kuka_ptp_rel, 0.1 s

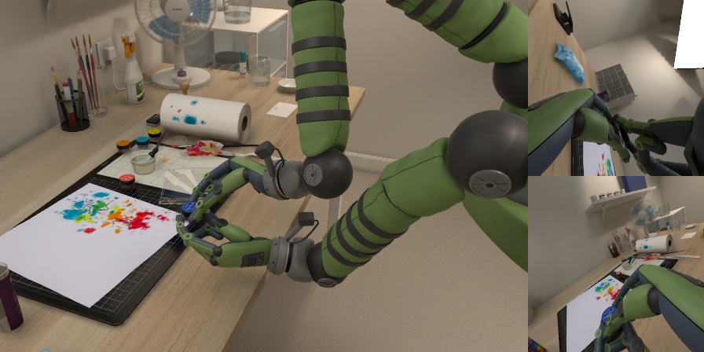R joints 19 43 13 131 51 -85 42, 600 -409 145, 79 -23 -57, -23 -97 7, 21, tips 16 13 147, 15 63 144, 7 37 68. L joints -43 99 4 68 14 -78 76, 604 -416 128, 41 -88 24, -91 -41 5, 19, tips 16 -16 147, 15 -64 144, 6 -36 75. Torso joints 473. Camera 821 330 646, -37 -78 -50, -90 43 1

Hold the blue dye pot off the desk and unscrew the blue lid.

R: PTP_REL {A1 1.40, A2 -1.29, A3 -1.02, A4 1.11, A5 -5.51, A6 2.69, A7 -0.42}
R: GRIP(6.7)
R: SET_thumb({thumb_x -0.2, thumb_y 1.0, thumb_z 0.3})
L: GRIP(4.3)
L: SET_middle({middle_x 0.8, middle_y -0.2, middle_z -1.3})
